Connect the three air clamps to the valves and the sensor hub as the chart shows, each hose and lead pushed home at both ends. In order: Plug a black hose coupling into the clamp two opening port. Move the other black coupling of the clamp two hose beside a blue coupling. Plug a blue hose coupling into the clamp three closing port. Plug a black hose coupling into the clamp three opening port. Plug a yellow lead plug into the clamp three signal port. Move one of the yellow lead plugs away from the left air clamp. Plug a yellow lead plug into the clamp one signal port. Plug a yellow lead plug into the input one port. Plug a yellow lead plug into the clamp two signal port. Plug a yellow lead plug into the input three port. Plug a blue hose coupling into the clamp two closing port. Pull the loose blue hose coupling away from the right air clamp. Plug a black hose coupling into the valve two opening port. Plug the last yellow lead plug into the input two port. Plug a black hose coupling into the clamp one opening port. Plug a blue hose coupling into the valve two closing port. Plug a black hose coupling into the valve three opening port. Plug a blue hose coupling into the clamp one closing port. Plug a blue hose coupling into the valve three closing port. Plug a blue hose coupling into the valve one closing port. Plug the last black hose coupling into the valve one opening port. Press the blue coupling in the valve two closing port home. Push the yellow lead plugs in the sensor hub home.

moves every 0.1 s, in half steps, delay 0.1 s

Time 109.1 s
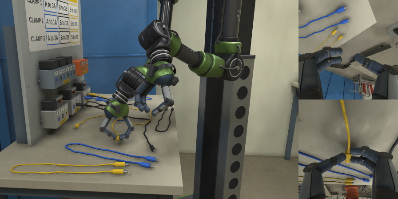C514 R471596480504598481598500521008t500487628i512512629m488511630e514524575 L499554430472594478567503426026t500522630i512479631m488479631e571528501

hold
hold
hold
hold
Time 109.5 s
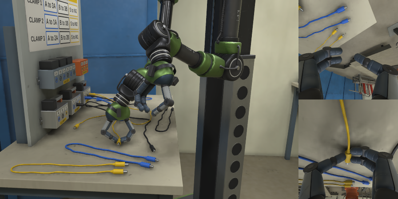C514 R472598480505598481598500521008t500487628i512512629m488511630e514524575 L499554430472594478567503426026t500522630i512479631m488479631e571528501

Rt500503499i500496498m500498499
Rt500501500i500499500m500499500
Rt500498500i500501500m500502500
Rt500497500i500503500m500503500
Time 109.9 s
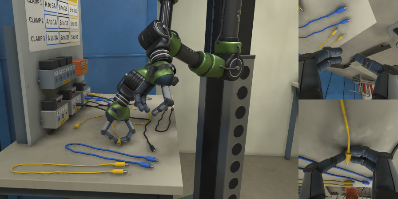C514 R472598480505598481598500521009t500486629i512513630m488512631e514524575 L499554430472594478567503426026t500522630i512479631m488479631e571528501

Rt500496500i500504500m500504500
Rt500492500i500509500m500509500
Rt500491500i500510500m500511500
Rt500492500
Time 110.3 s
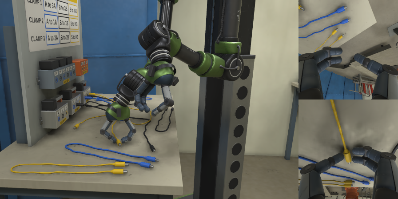C514 R472598480505598481598500521024t500479629i512520630m488519630e514524575 L499554430472594478567503426026t500522630i512479631m488479631e571528501

Ri500505500
Ri500502501
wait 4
R501496502
R501490502
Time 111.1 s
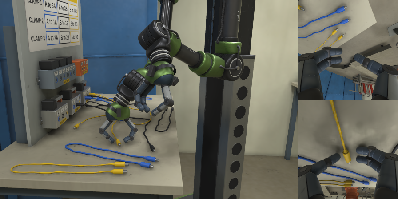C514 R472598480505598481598499521034t500474629i512525631m488525630e514524575 L499554430472594478567503426026t500522630i512479631m488479631e571528501

R499482504500502500500
R495470508500506500500
R487462517499516496500
R475460530498530494500
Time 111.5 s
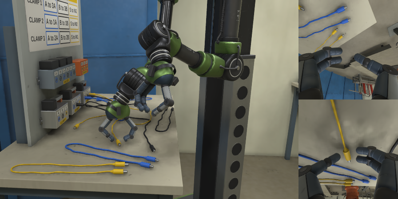C514 R471595481504598481598499519034t500474629i512525631m488525630e514524576 L499554430472594478567503426026t500522630i512479631m488479631e571528501

R463464543498546490500t500501500i500499500m500499500
R448472557500562487500t500505498i500496499m500496499
R441478566500574487500t500501500i500499500m500499500
R436482570500580487500t500506498i500495499m500496499
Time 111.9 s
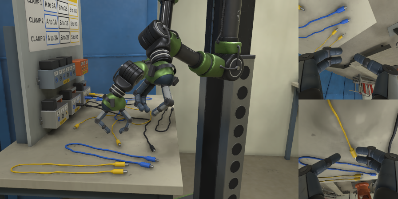C514 R465590488505598478600494493030t500476628i512523630m488523630e513525578 L499554430472594478567503426026t500522630i512479631m488479631e571528501

R435486573499582492500t500501501i500498500m500498500
R435486573500582494500t500503499i500497499m500497499
R435486573501582496500t500499501i500500501m500501500
R435486573501584497500t500499501m500500501
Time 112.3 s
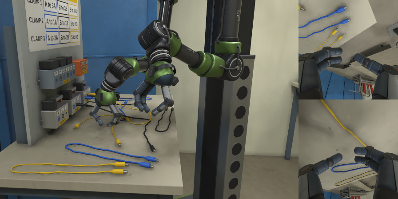C514 R454587499499597476585488449025t500479628i512521630m488520630e511525579 L499554430472594478567503426026t500522630i512479631m488479631e571528501

R435486573503584501500
R437488572504584505500
R436486570506582506500
R436486570507582508500
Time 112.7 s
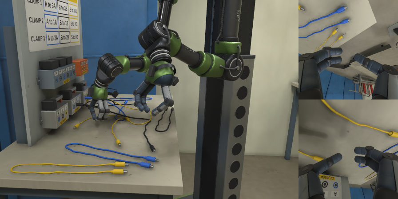C514 R443585511488597480553489416026t500478629i512521631m488521631e507524578 L499554430472594478567503426026t500522630i512479631m488479631e571528501

R437488566510580509500
R438494563510574509500
R440500552510562509500
R443512542509548507500
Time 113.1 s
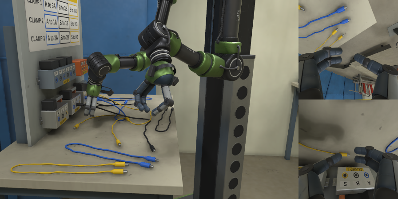C514 R432584521477597492512495401026t500478629i512521631m488521631e501522575 L499554430472594478567503426026t500522630i512479631m488479631e571528501

R449520529508534504500
R455528516506520500500
R465528509504510499500
R476522504504504499500
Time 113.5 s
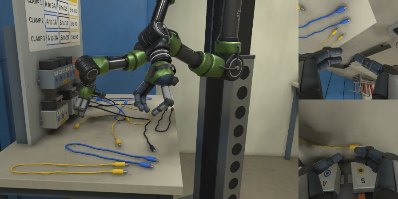C514 R424587526475597501493499400026t500478629i512521631m488521631e494519570 L499554430472594478567503426026t500522630i512479631m488479631e571528501

R484514504
hold
hold
hold
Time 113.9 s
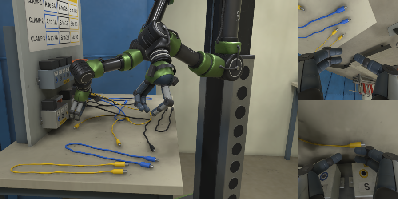C514 R421590526475597502491500400026t500478629i512521631m488521631e492517568 L499554430472594478567503426026t500522630i512479631m488479631e571528501

hold
R503506503
R503516503
R503528503
R503534501
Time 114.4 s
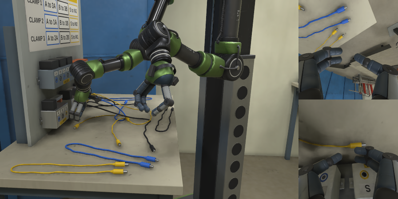C514 R421592527475597503491500400026t500478629i512521631m488521631e492517568 L499554430472594478567503426026t500522630i512479631m488479631e571528501

R503532501
R503526501
R507516502
R513510502
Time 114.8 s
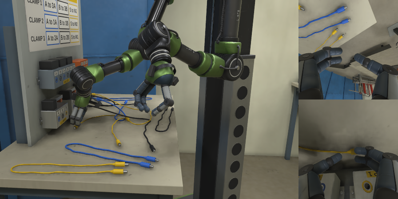C514 R421597527475597503491500400026t500478629i512521631m488521630e491516567 L499554430472594478567503426026t500522630i512479631m488479631e571528501

R526506501
R539506501m500501501
R549504501
R556504501m500502502
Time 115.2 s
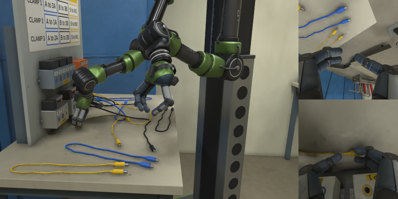C514 R425597526475597502491500400026t500478629i512521631m488520629e494518569 L499554430472594478567503426026t500522630i512479631m488479631e571528501

R560504501
R558504502i500500499
R554502502m500503503
R545496501
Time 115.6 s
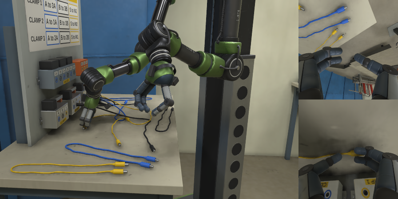C514 R434597526475597502491500400026t500478629i512521630m488520629e500521572 L499554430472594478567503426026t500522630i512479631m488479631e571528501

R530484502498500501500i500501500m500504503
R518470502496498501500
R508450504493494505500m500502501
R503436503491492505500m500499499
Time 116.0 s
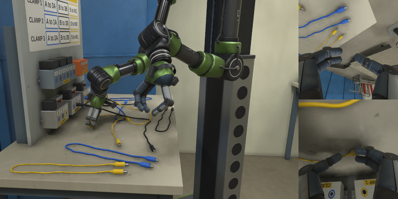C514 R438594526474597501492499400027t500478629i512521630m488523632e504523575 L499554430472594478567503426026t500522630i512479631m488479631e571528501

R501436504491492505500
R501448504493494505500
R501468504495496504500m500499499
hold
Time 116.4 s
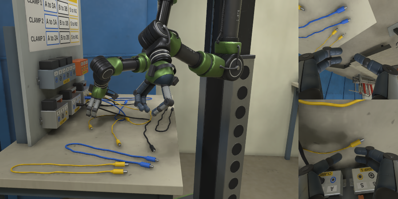C514 R438585526471596495496494400027t500478629i512521630m488522631e507524579 L499554430472594478567503426026t500522630i512479631m488479631e571528501

hold
Ri500500501m500499500
hold
hold
R502500499499494496500
